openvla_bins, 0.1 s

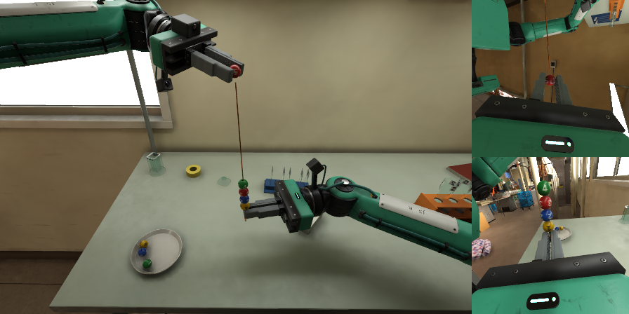R 29 117 482, -99 13 -11, -17 -59 79, 4. L -8 -137 351, 80 52 -29, 58 -56 60, 19. Base. Head 1 35. Camera 500, 0 -82 -57

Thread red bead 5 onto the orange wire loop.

128 128 128 128 128 128 0 129 129 129 128 128 128 37 128 128 128 128 128
